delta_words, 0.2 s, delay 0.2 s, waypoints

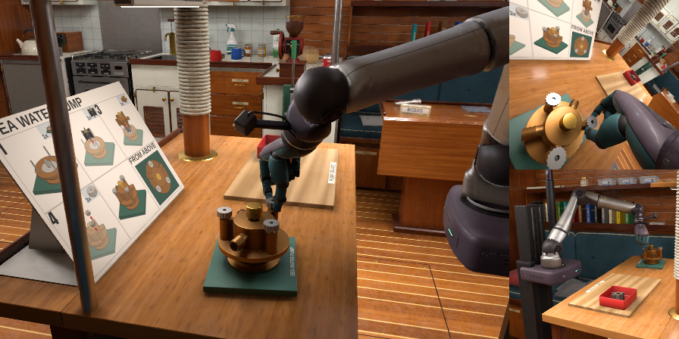R 37 320 682, -1 100 -1, -35 1 94, 8, tips 16 32 124, 16 65 125, 7 45 63, -10 43 56, -22 42 51. Base. Camera 432, 0 36 93, 100 -1 0

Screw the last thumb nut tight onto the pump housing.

R near 2 cw 27 tipright 1 close 8t500505499i501495499m500500500r500499500l501499501 B500500500
